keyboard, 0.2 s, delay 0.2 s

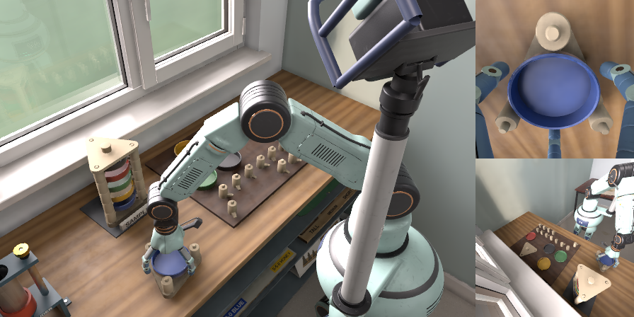R -173 990 678, -1 100 1, -2 1 -100, 123, tips 0 -70 147, 60 34 147, -60 34 147. Base. Camera 1041, 1 66 75, 100 -2 0

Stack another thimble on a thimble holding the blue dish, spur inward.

> d2 r22 w5
